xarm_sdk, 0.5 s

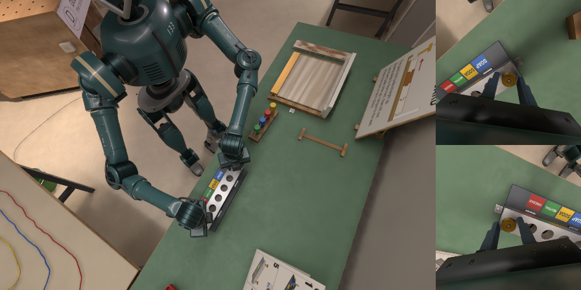R 550 -314 895, 0 -1 -100, -72 69 -1, 38. L 499 -80 896, 0 0 -100, 57 82 0, 38. Base. Camera 695 -250 1663, -37 23 -90, 73 68 -13
right.set_servo_cartesian([550.1, -314.4, 895.1, -179.6, -0.3, -133.8])
right.set_gripper_position(294)
left.set_servo_cartesian([499.1, -79.8, 896.2, -179.9, -0.1, 145.2])
left.set_gripper_position(295)
base.move(0.0, 0.0, 0.0)

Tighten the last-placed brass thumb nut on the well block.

right.set_servo_cartesian([550.2, -313.7, 895.7, -179.8, 0.2, -74.5])
left.set_servo_cartesian([499.0, -78.9, 896.1, -180.0, -0.1, 204.6])
left.set_gripper_position(294)
base.move(0.2, 0.1, 0.0)
